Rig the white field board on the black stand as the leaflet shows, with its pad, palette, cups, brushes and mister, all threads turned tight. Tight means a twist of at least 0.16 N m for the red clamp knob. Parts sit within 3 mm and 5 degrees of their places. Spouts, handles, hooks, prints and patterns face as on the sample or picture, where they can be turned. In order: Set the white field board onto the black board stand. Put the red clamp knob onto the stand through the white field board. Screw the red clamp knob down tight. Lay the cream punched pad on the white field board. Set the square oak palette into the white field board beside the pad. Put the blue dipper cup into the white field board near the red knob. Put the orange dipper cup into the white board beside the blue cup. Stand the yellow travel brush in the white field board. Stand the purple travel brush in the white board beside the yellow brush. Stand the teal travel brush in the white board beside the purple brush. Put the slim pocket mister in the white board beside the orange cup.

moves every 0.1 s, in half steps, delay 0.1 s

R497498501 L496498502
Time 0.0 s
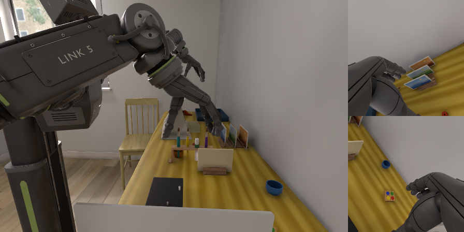C514 R506527334500600500597500524080t513490603i518589604m503590605r489590602l476588586e429514287 L520507458500600500403500476081t513510603i518411604m503410605r489410602l476412586e442460506

R497494501 L496496502
R497486501e502486501 L497486501e501488498
R498470503e502472501 L497472501e503474499
R498456503e500454500 L497456501e503456499
R496440502e503444499 L496442502e501446498
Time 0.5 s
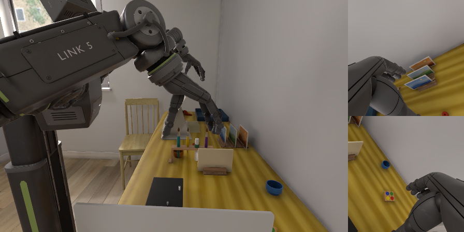C514 R506526334500600500597500524080t513490603i518589604m503590605r489590602l476588586e429513287 L520506458500600500403500476081t513510603i518411604m503410605r489410602l476412586e442459505

R496432502e504440501 L496432502e499442497
R497432501e504442501 L496434502e499444497
R499438502e504444501 L499438502e501446498
R499442502e503444499 L499442502e501446498
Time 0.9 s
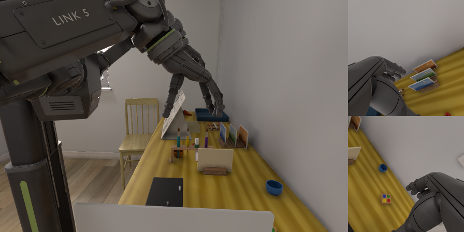C514 R506516334500600500597500524080t513490603i518589604m503590605r489590602l476588586e429504287 L520496458500600500403500476081t513510603i518411604m503410605r489410602l476412586e442450505

R496446502e502446501 L499444502e503446499
R496442502e500442500 L496442502e500444500
R496444502e500444500 L496444502e502444501
R497440501e500442500 L496442502e500442500
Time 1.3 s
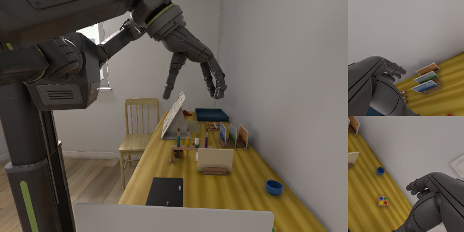C514 R506507334500600500597500524080t513490603i518589604m503590605r489590602l476588586e430495287 L520487458500600500403500476081t513510603i518411604m503410605r489410602l476412586e442441505

R497440501e502442501 L496442502e503444499
R497442501e500442500 L496442502e501444498
R496444502e502444501 L497444501e501446498
R496444502e502446501 L496446502e501446498
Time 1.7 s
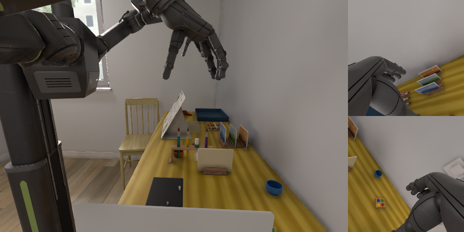C514 R506498334500600500597500524080t513490603i518589604m503590605r489590602l476588586e429486287 L520478458500600500403500476081t513510603i518411604m503410605r489410602l476412586e442432505

R496448502e500446500 L496450502e503448499
R498458503e496448499 L496458502e504452501
R498474503 Le504466501
L499486502
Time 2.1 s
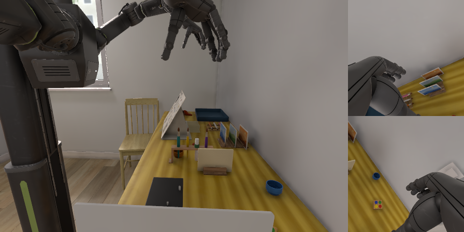C514 R506490334500600500597500524080t513490603i518589604m503590605r489590602l476588586e429477287 L520470458500600500403500476081t513510603i518411604m503410605r489410602l476412586e442423505

R497494501
hold
L496498502
hold
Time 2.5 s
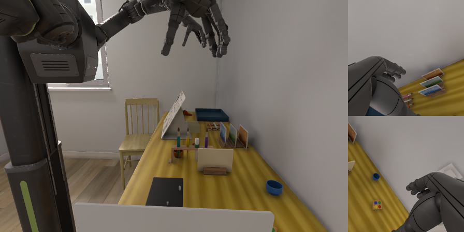C514 R506488334500600500597500524080t513490603i518589604m503590605r489590602l476588586e429475287 L520468458500600500403500476081t513510603i518411604m503410605r489410602l476412586e442421505

hold
R487504494502504501500 L492500502502504501500
R478514483504510501500 L484504502503510502500
R458530462508522503500 L471510500508518506500
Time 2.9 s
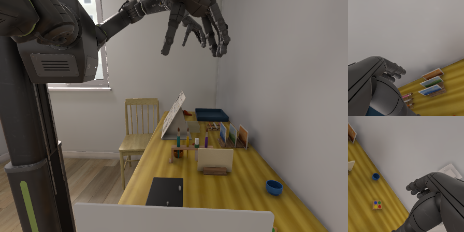C514 R506488334500600500597500524080t513490603i518589604m503590605r489590602l476588586e428475287 L520468458500600500403500476081t513510603i518411604m503410605r489410602l476412586e442421506

R440542443511532505500e412542506 L458516501512526508500
R424552430516540506500e386550515 L448520501515534510500
R417558420516544506500e372554525 L444522501517538511500
R415564419517546507500e372554537 L441524501518540512500
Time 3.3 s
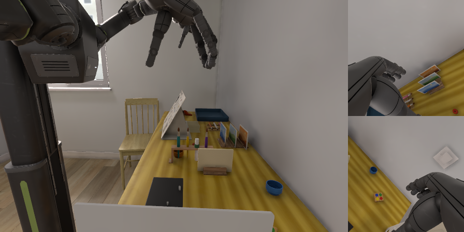C514 R498494326498600506600501509080t513490603i518589604m503590605r489590602l476588586e416481288 L515471458496600506401497488081t513510603i518411604m503410605r489410602l476412586e440422508

R414570420516546508500 L440524500518542512500
R420574425516544508500 L440524500517542514500
R426574431514542507500 L440526500517542514500
R442562446513534506500 L440526500517542514500
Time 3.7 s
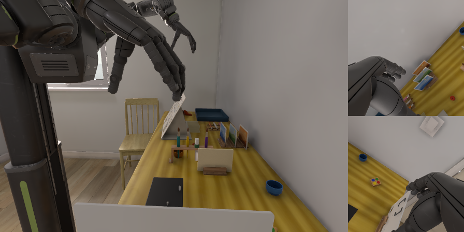C514 R485505314497599517599505484080t513490603i518589604m503590605r489590602l476588586e395490294 L506475458493598518401491510081t513510603i518411604m503410605r489410602l476412586e438422512

R456548461508524506500 L440528500517542514500
R474528478505514503500 L441530501518542512500
L442532500518542512500
L444534501518542512500
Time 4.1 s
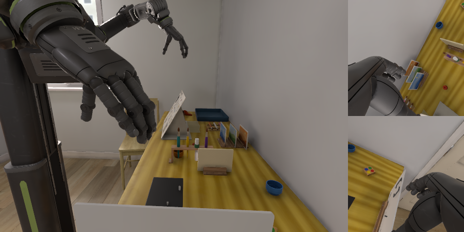C514 R477514306498597523595510470080t513490603i518589604m503590605r489590602l476588586e385495301 L496479458491595529407481532081t513510603i518411604m503410605r489410602l476412586e436424515

L445536499517540514500e494504506
L447536500517538514500
L451534501515536513500
L461528500513530509500
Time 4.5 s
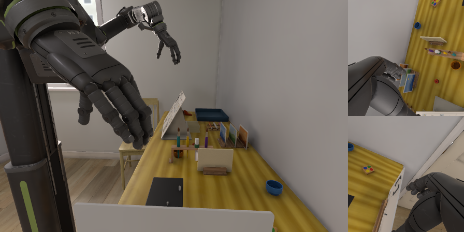C514 R477515306498597523594510468080t513490603i518589604m503590605r489590602l476588586e385495301 L488485459492591541418471549081t513510603i518411604m503410605r489410602l476412586e435425517

L470522502510522507500
hold
hold
hold
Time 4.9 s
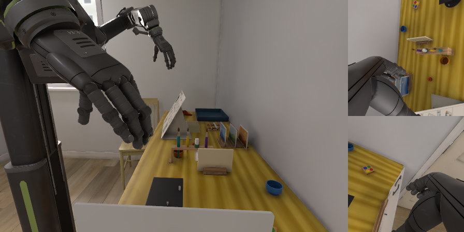C514 R477515306498597523594510469080t513490603i518589604m503590605r489590602l476588586e385495301 L483489459495588547427464558081t513510603i518411604m503410605r489410602l476412586e435426517

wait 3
R496498502 L496498502
R495496504
hold
hold
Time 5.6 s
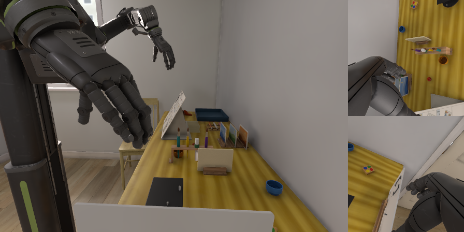C514 R477515306498597523594510469080t513490603i518589604m503590605r489590602l476588586e385495301 L483489459495588547427464558081t513510603i518411604m503410605r489410602l476412586e435426517

L496498502
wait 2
L496500502 B501502498
B505509492
B510520482
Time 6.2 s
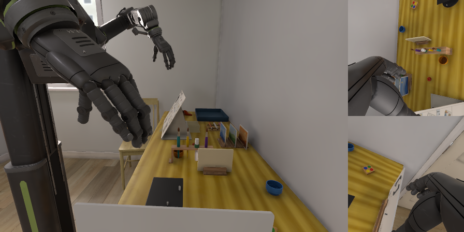C514 R476515306498597523594510468080t513490603i518589604m503590605r489590602l476588586e385495301 L483489459495588548427464559081t513510603i518411604m503410605r489410602l476412586e435426518

B515530473
B520539465
B524547459
B527553453
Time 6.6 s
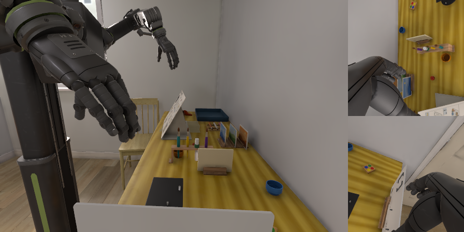C514 R471514313500597523592510462080t513490603i518589604m503590605r489590602l476588586e380495315 L489489465498588548432464564081t513510603i518411604m503410605r489410602l476412586e445426528

B530556449
B531557447
B531558447
B530557449
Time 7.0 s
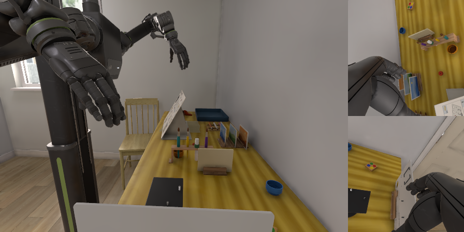C514 R463514328503597523585510448080t513490603i518589604m503590605r489590602l476588586e373495344 L503489476505588547442464573081t513510603i518411604m503410605r489410602l476412586e470426543

B529553452
B525548457
B521541463
B517533470
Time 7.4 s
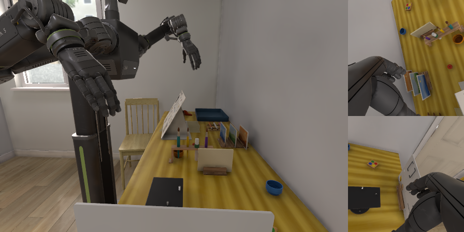C514 R458514344506597522577510436080t513490603i518589604m503590605r489590602l476588586e370495372 L519489485512588546453464581081t513510603i518411604m503410605r489410602l476412586e495426556

B512523479
B506513488
hold
hold
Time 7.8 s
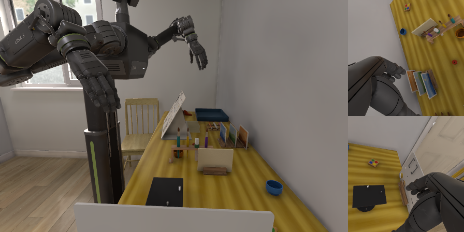C514 R457514352507597522572510431080t513490603i518589604m503590605r489590602l476588586e371495386 L527489488515588545459464584081t513510603i518411604m503410605r489410602l476412586e508426560

hold
hold
R502498504
hold
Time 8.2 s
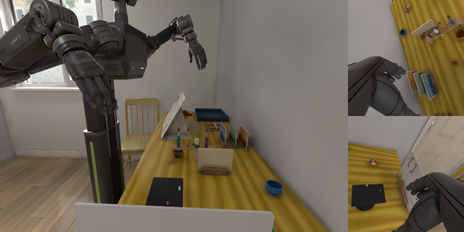C514 R455515350508597522572510431080t513490603i518589604m503590605r489590602l476588586e371495385 L526489486515588545459464584081t513510603i518411604m503410605r489410602l476412586e508426560

hold
hold
hold
hold
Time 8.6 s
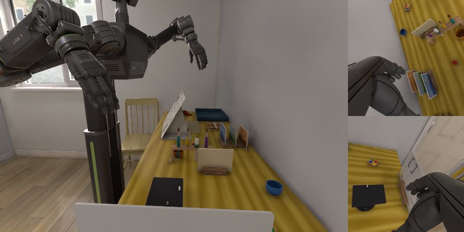C514 R456515351508597522572510431080t513490603i518589604m503590605r489590602l476588586e371495385 L526489487515588545459464584081t513510603i518411604m503410605r489410602l476412586e508426560

Rr500495501l500499500
Ri501500500m501500500r500472498l501485506
Ri502500500m502500500r501448478l504459500
Rr502455460l506448478
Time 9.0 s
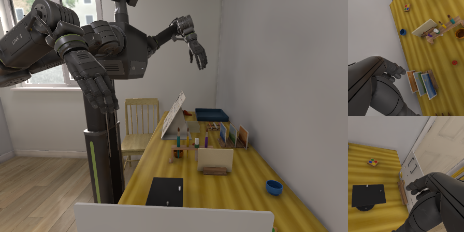C514 R456515351508597522572510431080t513490603i518589604m504590605r489579603l477583588e371495385 L526489487515588545459464584081t513510603i518411604m503410605r489410602l476412586e508426560

Rr500477459l504465462
Rr501494479l502488468
Rr500499491l500501485
Rr501500496l500500495
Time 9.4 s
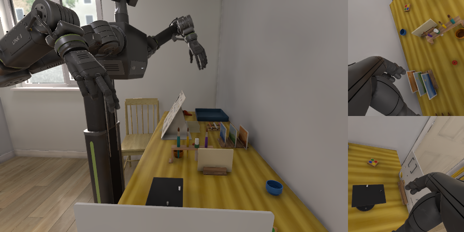C514 R456515351508597522572510431080t513489603i520589604m505590605r491534560l482532556e371495385 L526489487515588545459464584081t513510603i518411604m503410605r489410602l476412586e508426560

R501500498500502500500t500505501i500492501m500495500l500500497
R509502490499506502500t500510501i500487501m500489500
R525508471498514503500t500511501i500487500m500488500
R542514449496526507500t500513500i500489500m500488500
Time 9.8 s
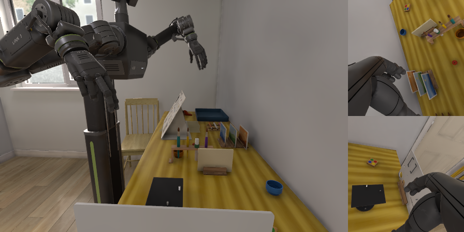C514 R456515350508597522571510431075t513495604i520581605m505584605r492534556l482533551e371495385 L526489487515588545459464584081t513510603i518411604m503410605r489410602l476412586e508426560

R558520428494536508500t500512500i500488500m500488500
R569524416492542509500t500512500i500488500m500488500
R574526408492546509500t500512500i500489500m500488500
R576524404492548509500t500510500i500495500m500493500
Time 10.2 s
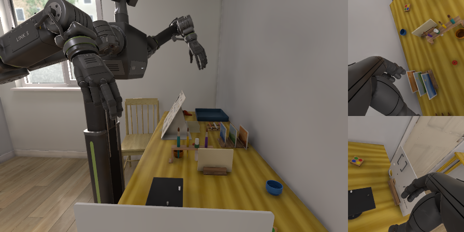C514 R464518340507598519559512420044t513510605i520565605m505568605r492534556l482533550e378492374 L526489487515588545459464584081t513510603i518411604m503410605r489410602l476412586e508426560

R578526403491548510500t500503500i500497500m500495500e597454416
R579526404491548510500t500503500m500497500e604444421
R579530404491548510500t500506499i500496499m500496499r500500499e611440428
R578534405489548509500t500501500i500499500m500499500r499500500e620438436
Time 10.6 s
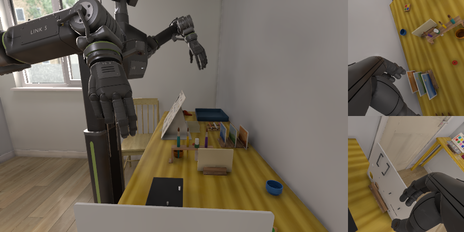C514 R477523324505599514536512407029t513518605i520559605m505560605r492534556l482533550e393486361 L526489487515588545459464584081t513510603i518411604m503410605r489410602l476412586e508426560

R577538407489548509500t500506499i500497500m500497499e629424445
R571542413491546510500t500499500i500501500m500501500
R560536422490540508500m500501500e639404468
R544528438491532506500e624410484 Le502496497
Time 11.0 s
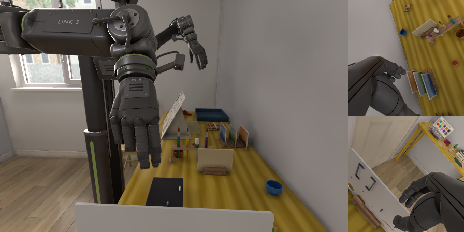C514 R490529309502599510510510401022t513523604i520557605m505557605r491534556l482533550e413474351 L526489486515588545459464584081t513510603i518411604m503410605r489410602l476412586e507426560

R528516459493522503500e595432494
R514504476494514501500e558456500
Re529482500
hold
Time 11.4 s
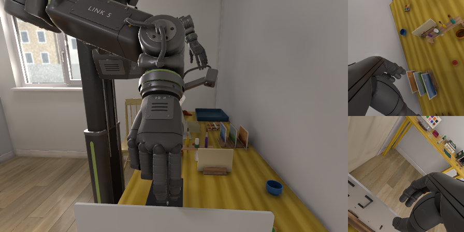C514 R496534301500600506496506400025t513520604i520558605m505559605r491534556l482533550e429463349 L526489487515588545459464584081t513510603i518411604m503410605r489410602l476412586e507426560

hold
hold
hold
R498508503
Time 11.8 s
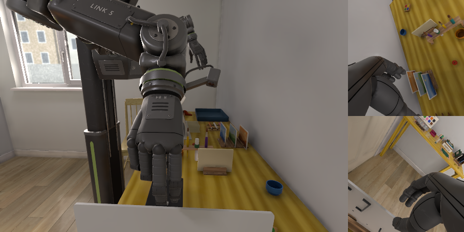C514 R496533300501600506494506400025t513520604i520558605m505559605r491534556l482533550e430462349 L526489487515588545459464584081t513510603i518411604m503410605r489410602l476412586e507426560

R498522503e518488502
R498540503e535484502
R499554504t500502500i500499500m500498500e548482504
R499562504t500504500i500497500m500496500e554486505
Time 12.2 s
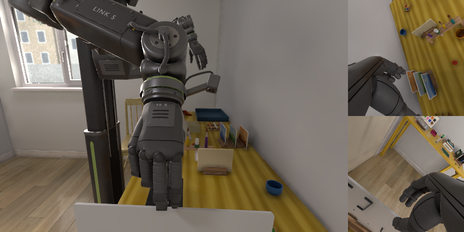C514 R496537300501600505494505400025t513520604i520558605m505559605r491534556l482533550e433461349 L526489487515588545459464584081t513510603i518411604m503410605r489410602l476412586e507426560

R499562504i500497500m500496500e556492506
R499550502t500504500i500496500m500496500e550494507
R498536503t500503500i500496500m500496500e535502505
R496520502t500503500i500496500m500496500
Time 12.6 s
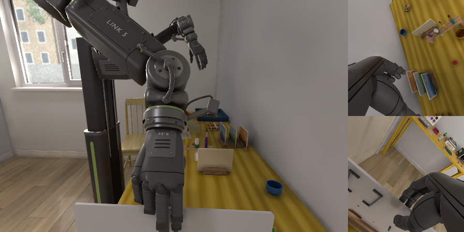C514 R497547301500600506494506400017t513524604i520555605m505554605r491534556l482533550e441459350 L526489487515588545459464584081t513510603i518411604m503410605r489410602l476412586e507426560

Rt500503500i500496500m500496500
Rt500503500i500496500m500496500
R498500503t500503500i500496500m500496500
Rt500504500i500496500m500495500
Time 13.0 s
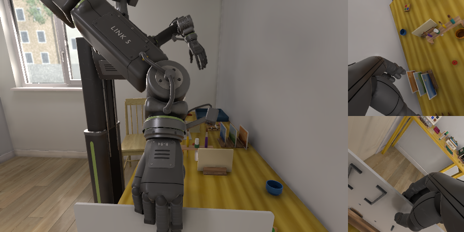C514 R496549300501600505494505400009t513528604i520550605m505549605r491534555l482533550e443460351 L526489487515588545459464584081t513510603i518411604m503410605r489410602l476412586e507426560

Ri500496500m500495500
Rt500504500i500496500m500495500
Rt499500500i500496500m500499500
Rt501516494i498493497m499493496r501500499l501500499
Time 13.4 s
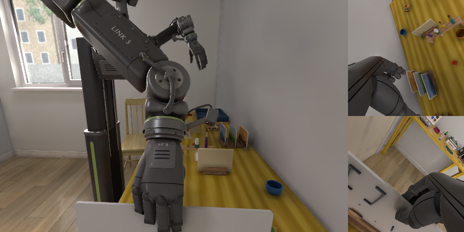C514 R496550301500600505494505400001t513531605i520545605m505545606r491534555l482533550e443460351 L526489487515588545459464584081t513510603i518411604m503410605r489410602l476412586e507426560

Rt504532482i497487492m499486490r501500497l501500498
Rt507541471i495481488m498481486
Rt507539472i494482489r500500498l500500498
Rt506539472i493482490r500500498l500500498
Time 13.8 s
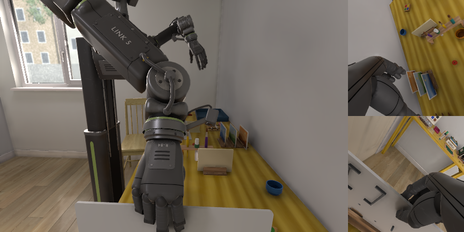C514 R496550300500600506494506400000t513533604i522543604m505543604r492534553l483533548e443460351 L526489487515588545459464584081t513510603i518411604m503410605r489410602l476412586e507426560

Rt506538473m498481487r500500498
R498496503i495480489r500500498l501500498
R498494503
Rm498480487r500500498l500500498
hold
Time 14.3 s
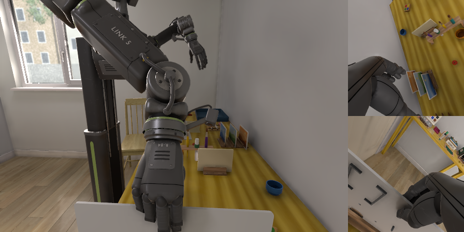C514 R496550300501600505494505400000t513534603i519544605m505544604r492534550l483533546e443460351 L526489487515588545459464584081t513510603i518411604m503410605r489410602l476412586e507426560

hold
R498486503r499501499l500501499
R498476503
R498456503
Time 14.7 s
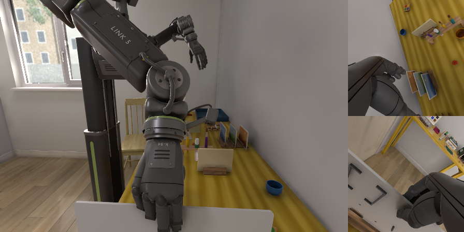C514 R496549300501600505494505400000t513534603i519544605m505544605r492534549l482533544e442460351 L526489487515588545459464584081t513510603i518411604m503410605r489410602l476412586e507426560

R497438505504502498500
R493426507510506492500r500501499l500501499
R489424512519510486500
R486428517527514482500
